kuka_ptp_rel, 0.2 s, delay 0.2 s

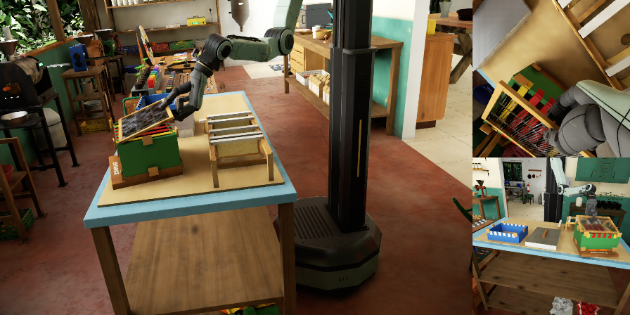R joints -43 26 77 -21 -67 -148, 679 405 1069, 95 23 -21, -20 -5 -98, 0, tips 20 56 146, 31 75 149, 8 75 148, -14 52 67. Torso joints 837. Base. Camera 557 1644 1403, -7 -91 -40, -99 12 -8

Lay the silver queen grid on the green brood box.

PTP_REL {A1 0.16, A2 -0.35, A3 0.42, A4 0.60, A5 0.19, A6 -0.92}
